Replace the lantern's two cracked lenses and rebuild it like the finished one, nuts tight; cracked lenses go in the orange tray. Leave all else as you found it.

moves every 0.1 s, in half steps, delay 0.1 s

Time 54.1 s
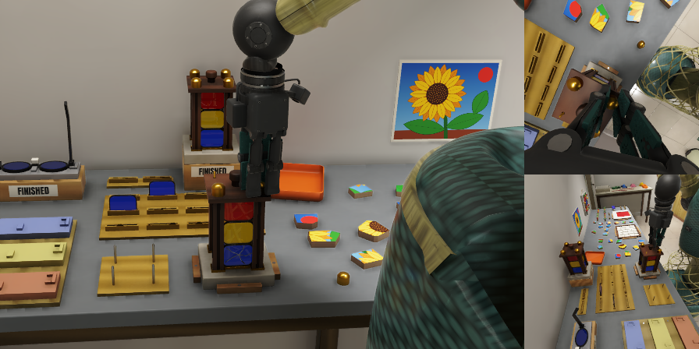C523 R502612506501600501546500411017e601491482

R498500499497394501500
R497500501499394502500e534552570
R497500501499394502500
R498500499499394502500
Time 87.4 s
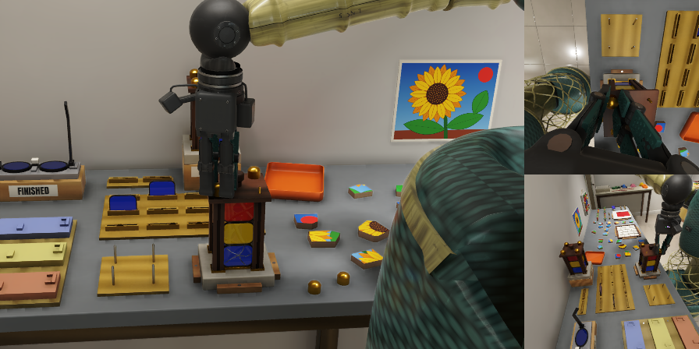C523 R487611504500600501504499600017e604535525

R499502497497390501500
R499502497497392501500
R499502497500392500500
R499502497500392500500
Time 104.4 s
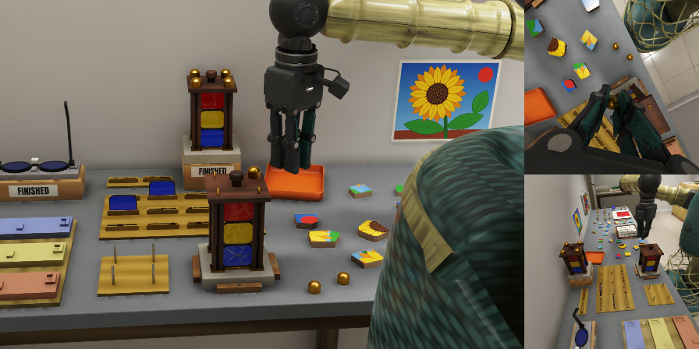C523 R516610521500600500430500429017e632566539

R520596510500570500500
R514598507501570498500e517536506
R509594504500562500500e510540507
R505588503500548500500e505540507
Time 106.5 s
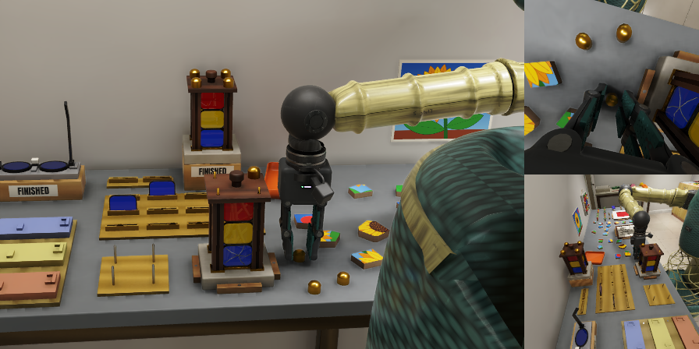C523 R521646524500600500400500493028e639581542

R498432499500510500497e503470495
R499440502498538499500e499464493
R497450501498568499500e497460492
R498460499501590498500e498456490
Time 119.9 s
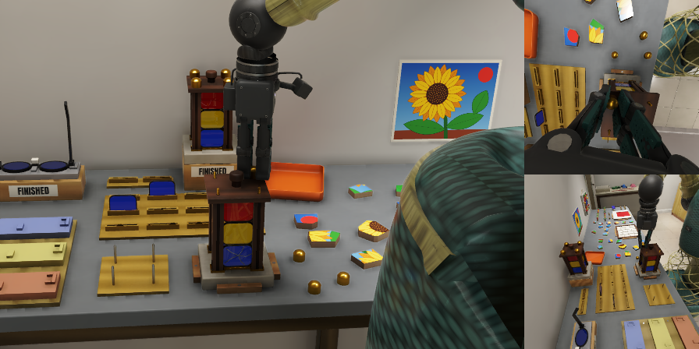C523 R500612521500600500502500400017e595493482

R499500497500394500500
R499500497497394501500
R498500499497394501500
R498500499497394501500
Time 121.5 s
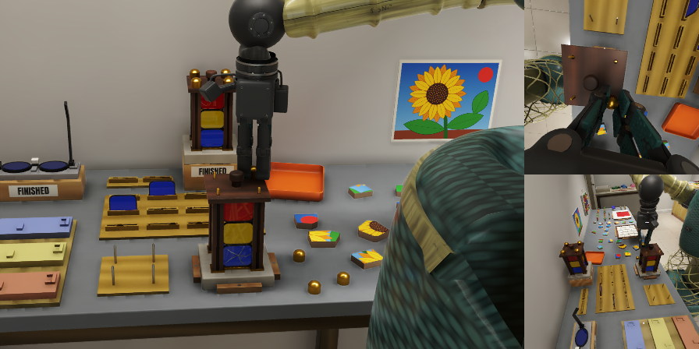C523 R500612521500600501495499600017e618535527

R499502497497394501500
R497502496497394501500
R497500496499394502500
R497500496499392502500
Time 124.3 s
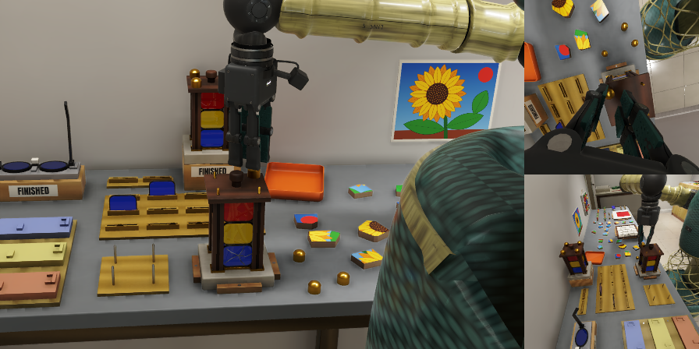C523 R499606521500600500453500412025e616564538

R500500500500606500500
R498498499500606500500
R500500500500608500500
R502498501500608500500
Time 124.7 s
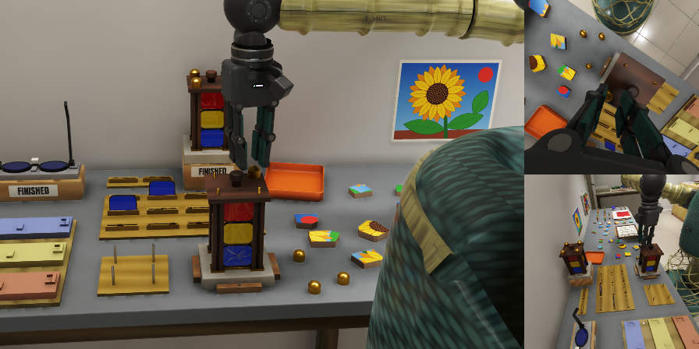C523 R499606521500600500404500472025e617555536

R500498500500606500500e504466487
R500500500500608500500
R500500500500608500500
R501498498500608500500
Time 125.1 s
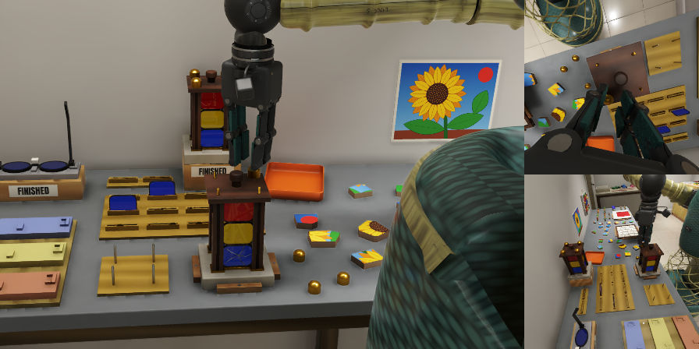C523 R499606521500600500414500550025e618547532

R501498498500608500500
R500500500500606500500
R500500500500606500500
R500500500500608500500
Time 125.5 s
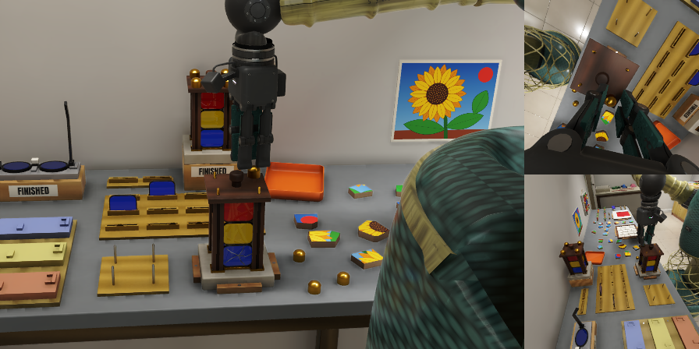C523 R499606521500600500477500597025e618536527

R500498500500608500500
R500498500500608500500
R500498500500606500500
R500500500500606500500
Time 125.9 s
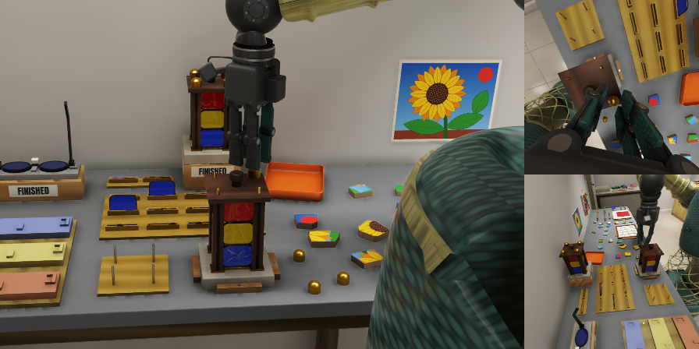C523 R499606521500600500555500584025e616525520

R500500500500608500500
R500498500501608498500
R500498500501606498500
R500498500500606500500
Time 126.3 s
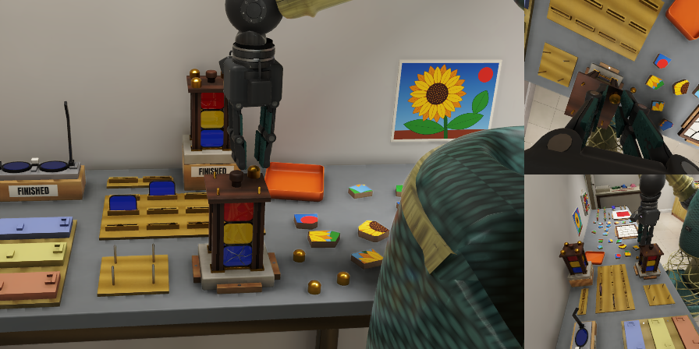C523 R499606521500600500598500518025e613514511

R500500500500608500500
R502498501500608500500
R500498500501606498500
R500498500501606498500
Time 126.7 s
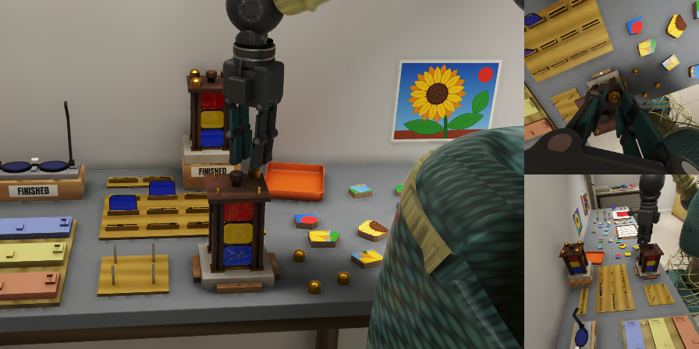C523 R499606521500600500581500441025e607502499

R500500500502606501500
R500500500502606501500
R502500501500604500500
R500512500500582500500e468486462
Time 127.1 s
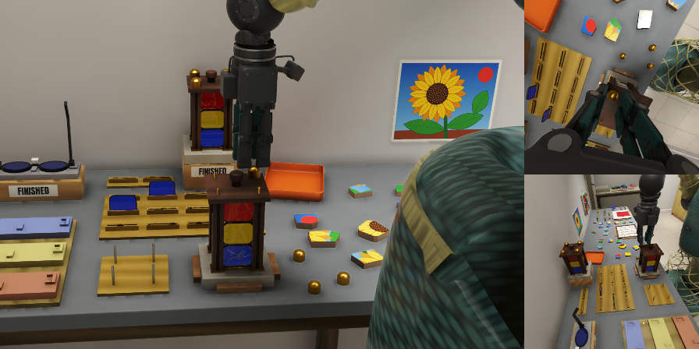C523 R499606521500600500514500401025e598493484

R500526500500552500500e481502493
R502528501500526500500e487506505
R500516500
R498506499
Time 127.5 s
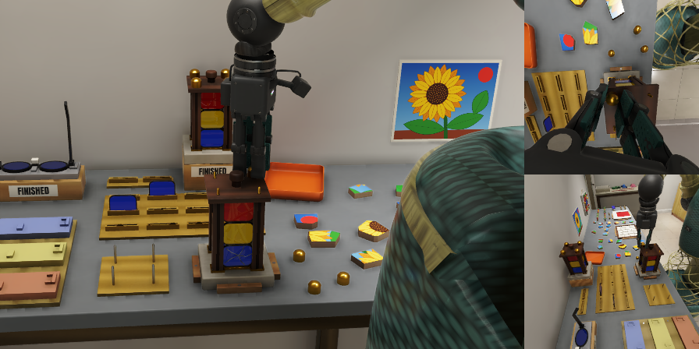C523 R499611521500600500479500402025e593492479

R500502500
hold
hold
hold
hold
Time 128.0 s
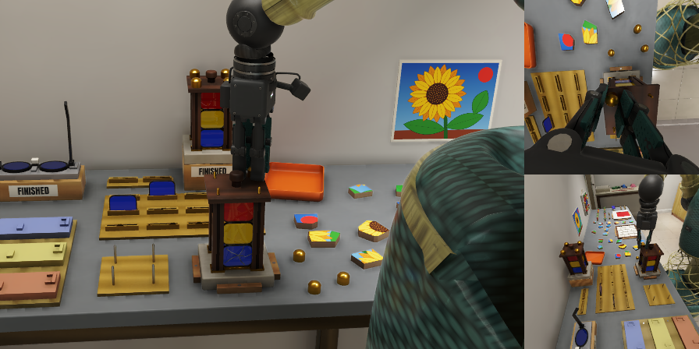C523 R499612521500600500480500402025e593492479

R504500500
R507498499500500500483
hold
R503500499
hold
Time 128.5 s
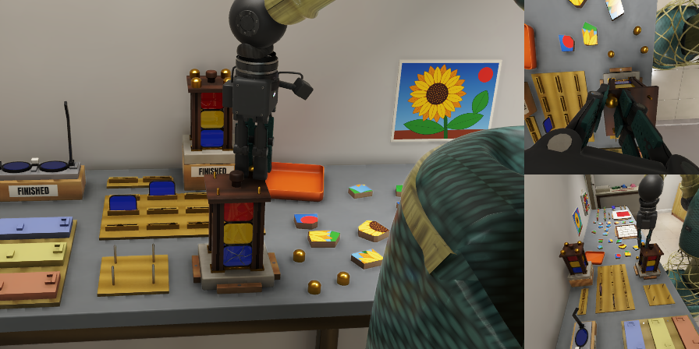C523 R500611521500600500480500402018e594491479

R498500499500492500500
R498502499500456500500
R498502499500416500500
R498502499498398499500
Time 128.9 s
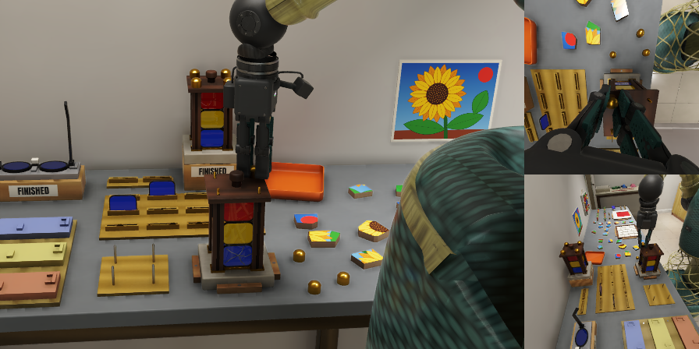C523 R500611521500600500493500400017e596493482

R498502499498394499500
R498502499497392501500
R496502498497392501500
R497502496497394501500
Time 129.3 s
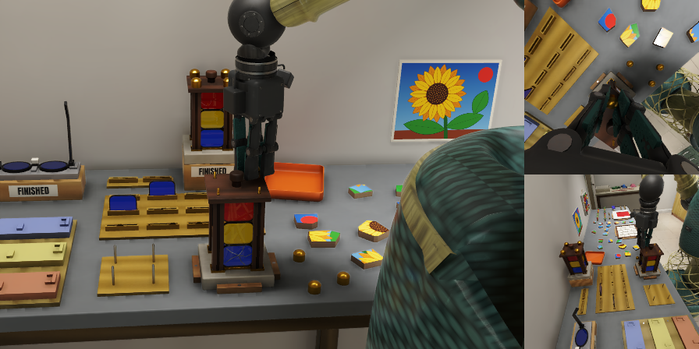C523 R500611521501600501565500424017e605502497

R497502496499392502500
R497502496497392501500
R496502498497392501500e525556553
R496502498497394501500
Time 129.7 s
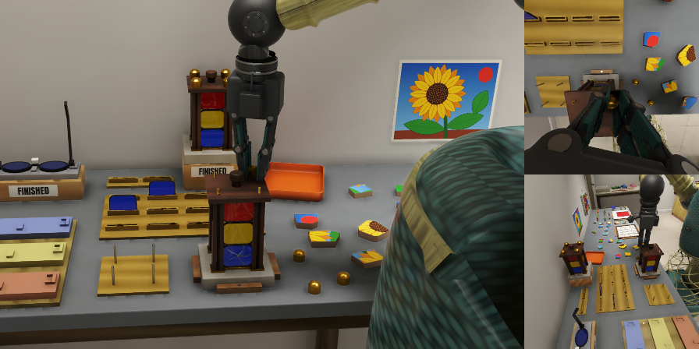C523 R500611521501600501600499494017e612513510

R497502496497394501500
R497502496497392501500
R497502496497392501500
R496502498497394501500
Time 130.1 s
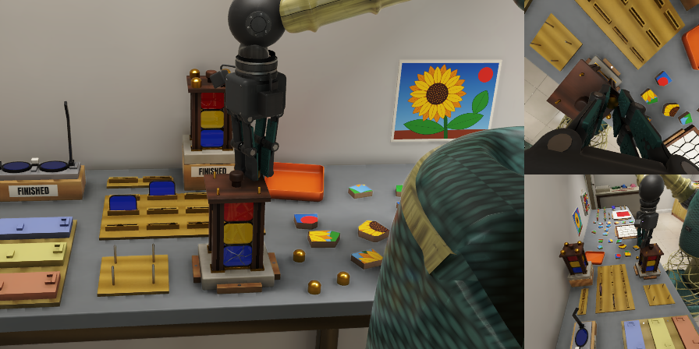C523 R500611521501600501574499567017e616524520

R496502498497394501500
R497502496497392501500
R497502496497392501500
R497502496497394501500
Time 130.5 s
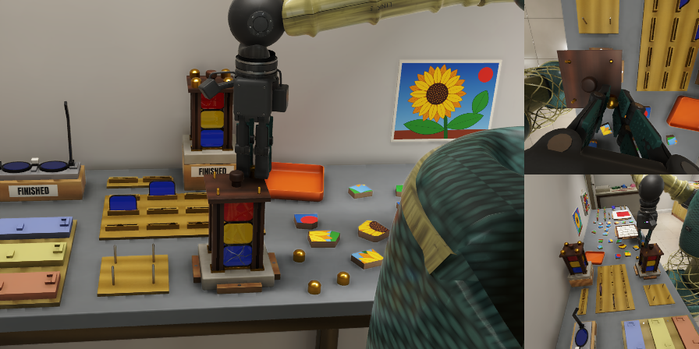C523 R500611521501600501505499600017e618536527

R496502498497392501500
R496502498497392501500
R496502498497392501500
R497502496497394501500
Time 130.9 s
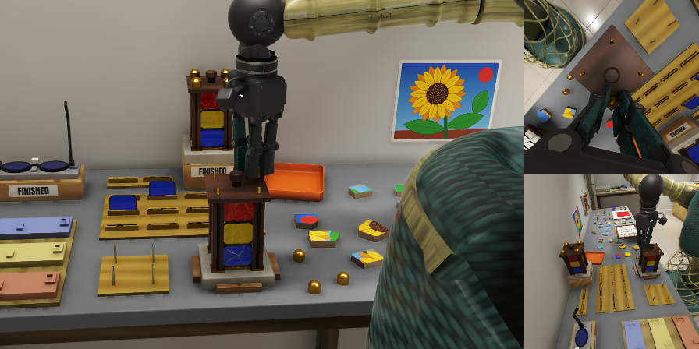C523 R500611522501600501432500573017e619546532

R496502498499394502500
R496502498499394502500
R496502498499392502500
R496502498497392501500
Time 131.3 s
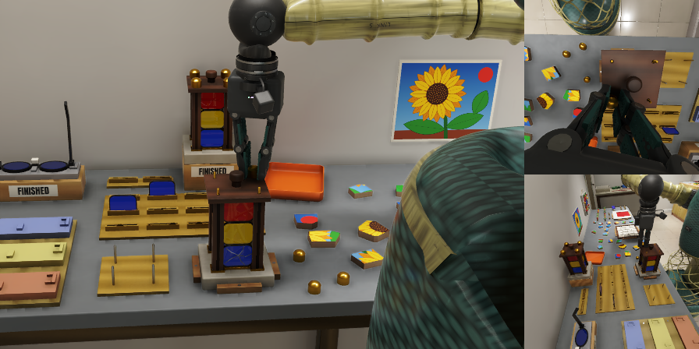C523 R500611522500600501400500503017e619554536

R496502498497394501500
R496502498499394502500e496544513
R496502498499392502500
R496502498499392502500
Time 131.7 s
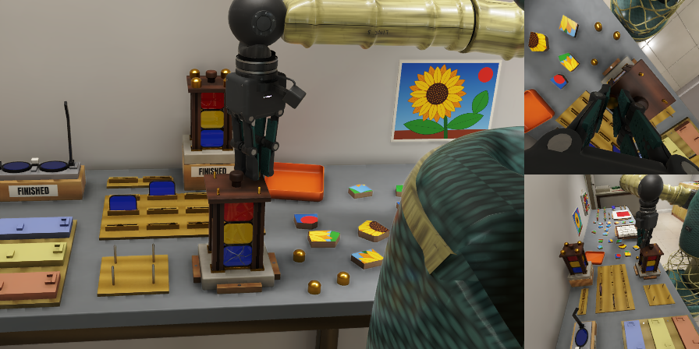C523 R501611522501600500428500431017e619562538

R496502498499400502500
R496502498499436502500
R496502498499478502510
R496502498500496500508
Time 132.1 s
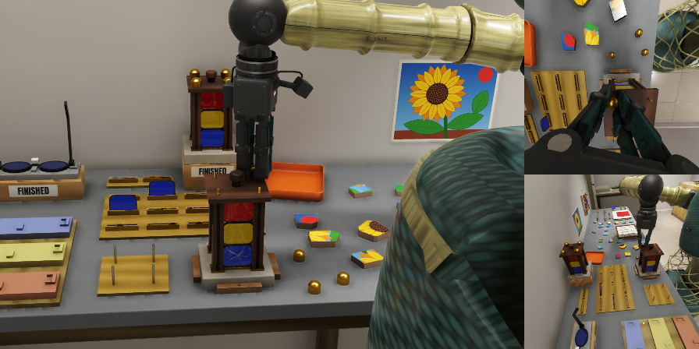C523 R501611522501600500485500401017e618568540

hold
hold
hold
hold
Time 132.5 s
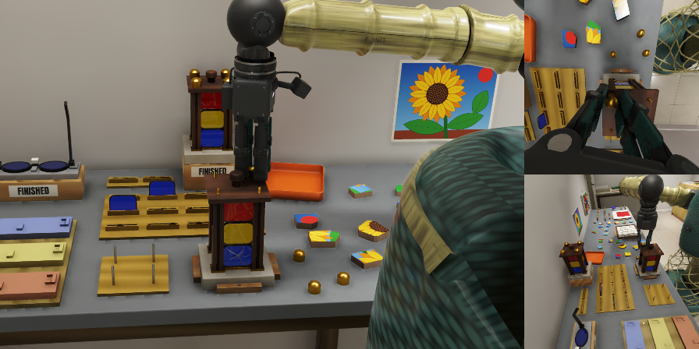C523 R500611522501600500487500401025e617568540

hold
R498480499500516500500
R498462499500536500500
R499468497500560500500
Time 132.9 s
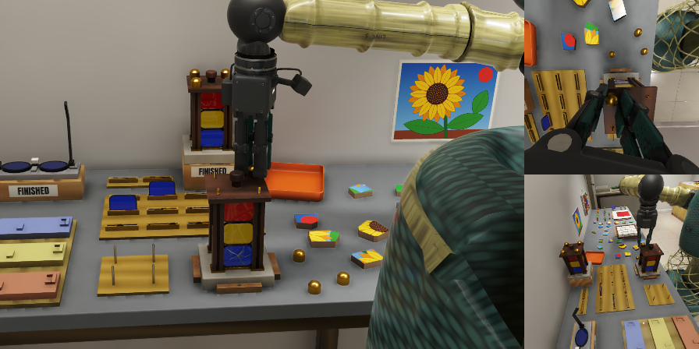C523 R500609522500600500479500402025e617567539

R499490497500582500500e504476493
R500500500500592500500
R500502500500594500500
R500498500500592500500
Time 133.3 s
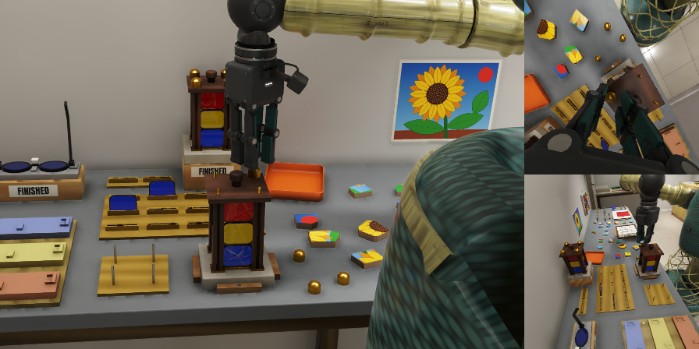C523 R500606521500600500426500432025e618561538

R500500500500592500500
R500500500500594500500
R500500500500594500500
R501498498500594500500e504470488
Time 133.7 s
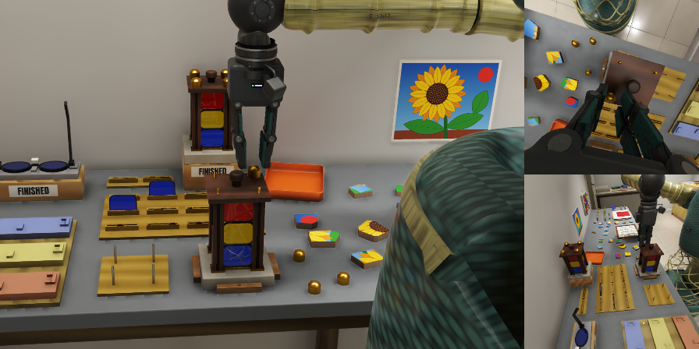C523 R500606521500600500400500496025e619553535

R500502500500590500500
R500516500500570500500
R500528500500546500500
R500524500500524500500
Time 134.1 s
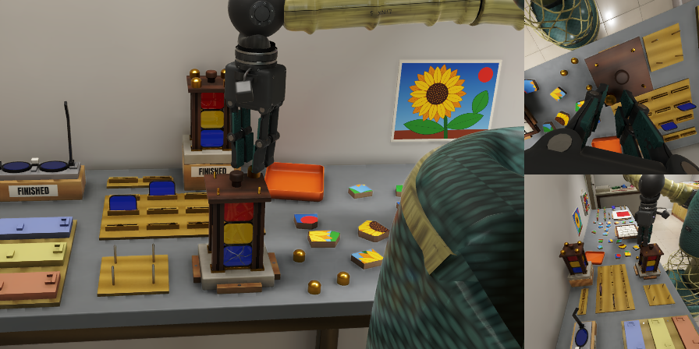C523 R500608521500600500415500552025e619547533

R500514500
hold
hold
R500500500
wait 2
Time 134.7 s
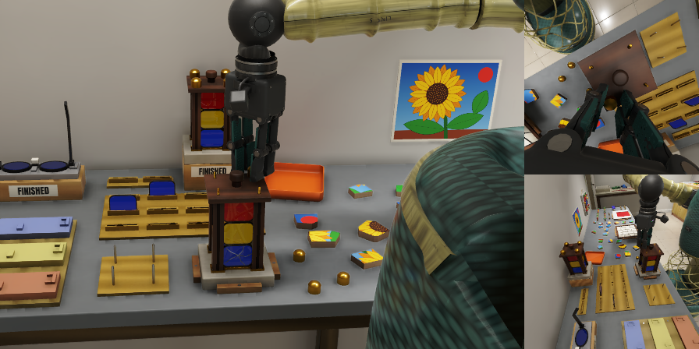C523 R500611521500600500418500558025e619547533

R502500501
R504500502500500500483
hold
hold
hold
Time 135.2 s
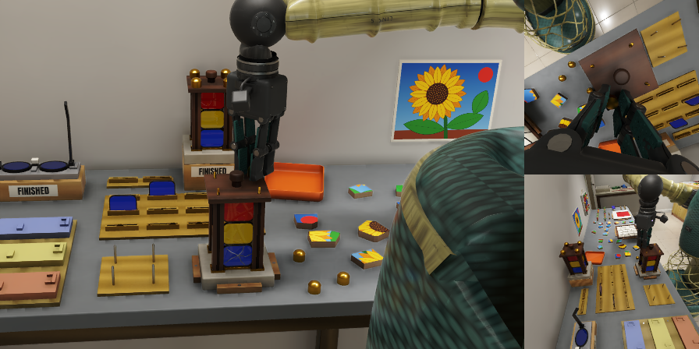C523 R500611522500600500418500558017e620547533

R500500500500492500500
R500500500500456500500
R500500500500416500500
R500500500500396500500
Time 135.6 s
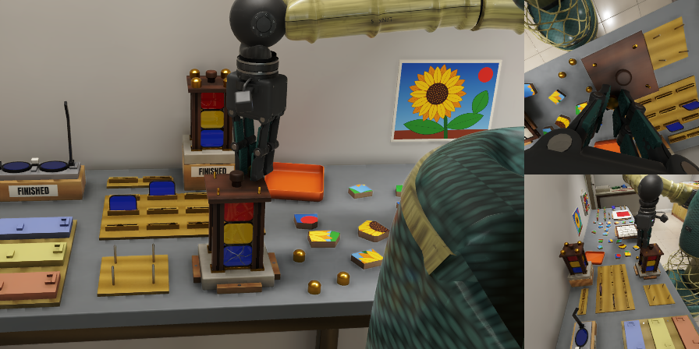C523 R500611522500600500411500546017e620549533

R500500500500394500500
R500500500500394500500
R498500499500394500500
R498500499500394500500
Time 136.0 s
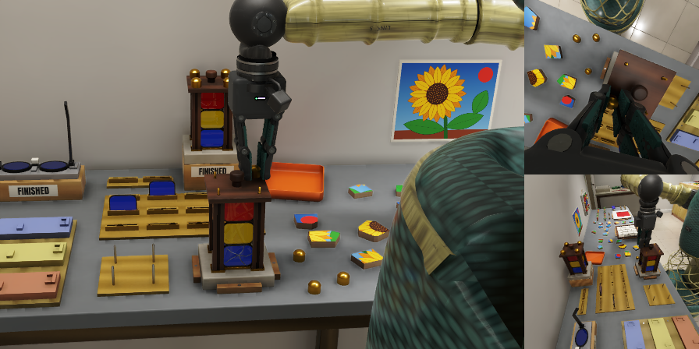C523 R501611522500600500405500469017e620557536

R500500500499394502500e494542513
R500500500500394500500
R500500500500398500500
R498496499500422500500
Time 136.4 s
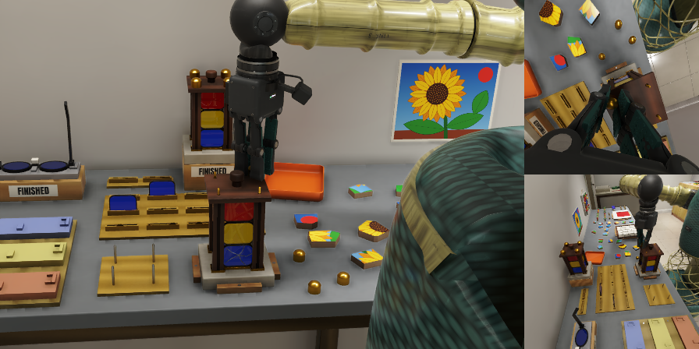C523 R501611522500600500456500410017e619565539

R498494499500450500500
R500494500500476500500
hold
hold
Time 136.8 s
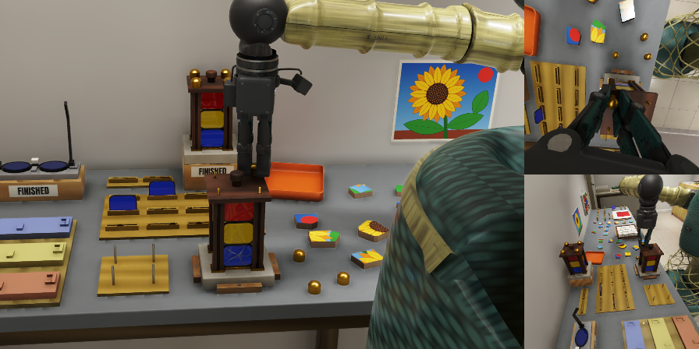C523 R501611522500600500496500400017e618568540

hold
R500474500
R506454496500502500500
R528460485500516500500
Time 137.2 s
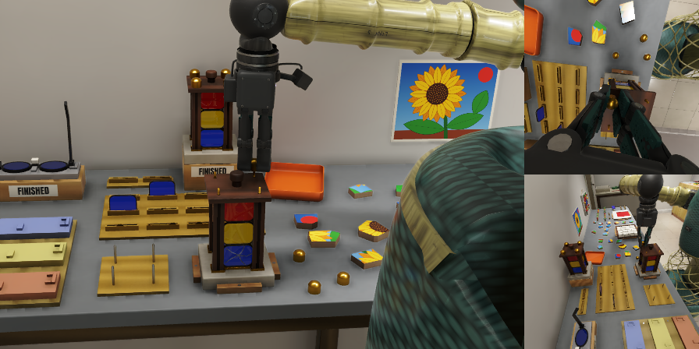C523 R501607522500600500496500400017e618567539

R553484475500534500500e548486497
R572512471500558500500e570494499
R579540466498578499500e577496498
R566570470498586499500e565504499
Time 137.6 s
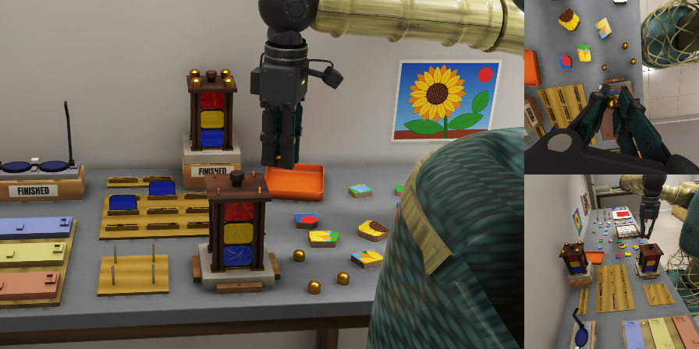C523 R513606516499600501464500407017e628563538

R546592478498588499500e544516502
R529606487496590498500e529526505
R517604493498586499500e513530506
R510600494500576500500
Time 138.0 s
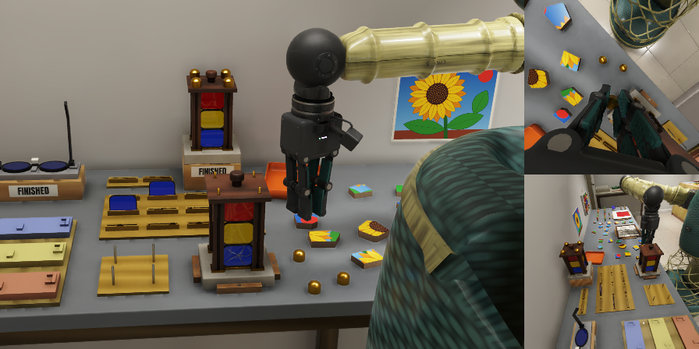C523 R522626512500600500414500449017e639566539

R507590495500562500500
R504572497500538500500
R501556498500516500500
R500542500
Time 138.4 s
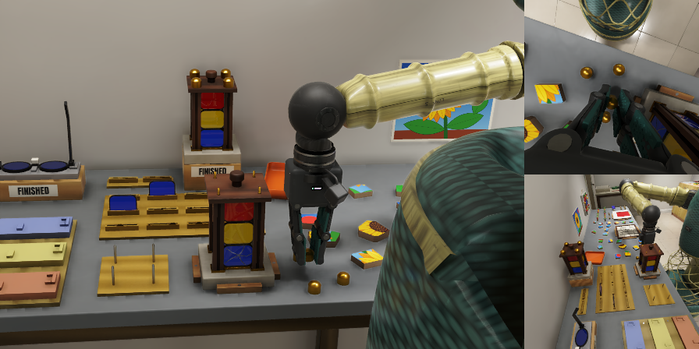C523 R523644512500600500401500485017e639572540

R500532500
R500516500
hold
R498498499
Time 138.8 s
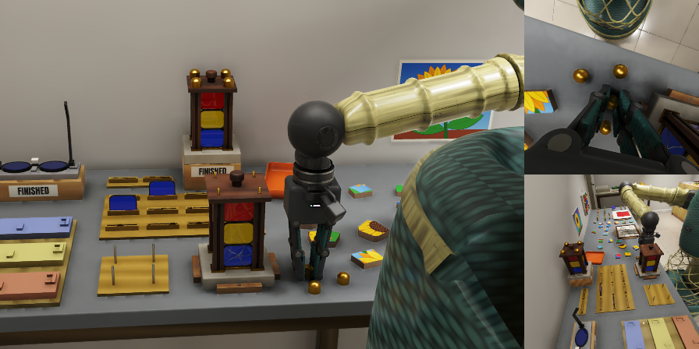C523 R523650512500600500401500486017e638575541

hold
R500500500
hold
R500500500500500500511
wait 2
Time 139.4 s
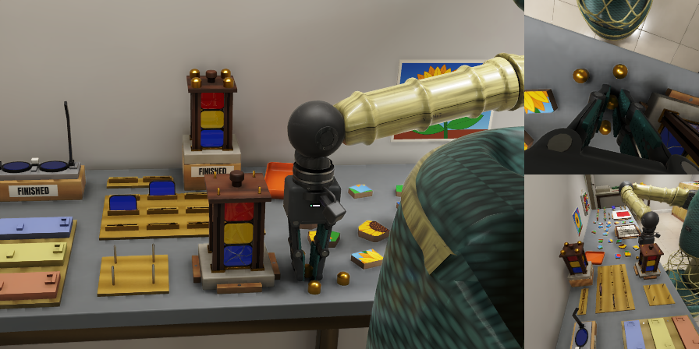C523 R523650512500600500401500486020e638575541

hold
R501486498
R500464500e502486496
R498438499e507474495
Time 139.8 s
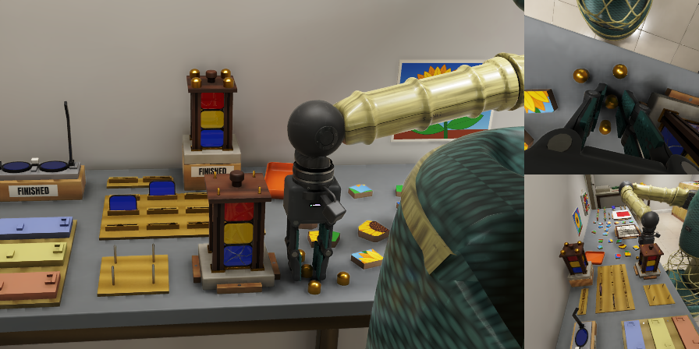C523 R523649512500600500401500486028e638575541

R498418499e507458490
R497406501500500500503e506450487
R493404501e500450487
R486404502e491450487
